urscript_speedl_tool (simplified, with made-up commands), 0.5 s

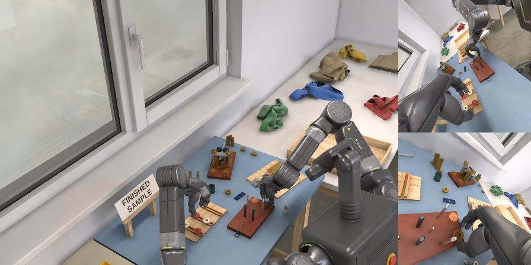R 219 1118 1243, 0 100 0, -23 0 97, 33, tips 15 23 124, 23 71 126, 6 71 125, -10 40 66, -21 39 59. L -37 976 1056, 0 100 0, -55 0 -83, 39, tips 15 -20 125, 24 -74 125, 7 -74 126, -10 -40 66, -22 -39 59. Base. Camera 1167, -2 54 84, 100 4 0

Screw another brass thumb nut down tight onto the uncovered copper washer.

right: speedl(in_tool([0.068, 0.074, -0.022, -0.01, 0.01, -0.52]), a=5)
right: rq_move(167)
right: set_thumb([0.000, 0.000, 0.000])
right: set_index([0.000, 0.000, 0.000])
right: set_middle([0.000, 0.000, 0.000])
right: set_ring([0.000, 0.000, 0.000])
right: set_little([0.000, 0.000, 0.000])
left: speedl(in_tool([0.000, 0.000, 0.000, 0.00, 0.00, 0.00]), a=5)
left: rq_move(151)
left: set_thumb([0.000, 0.000, 0.000])
left: set_index([0.000, 0.000, 0.000])
left: set_middle([0.000, 0.000, 0.000])
left: set_ring([0.000, 0.000, 0.000])
left: set_little([0.000, 0.000, 0.000])
set_base([0.000, 0.000, 0.000])
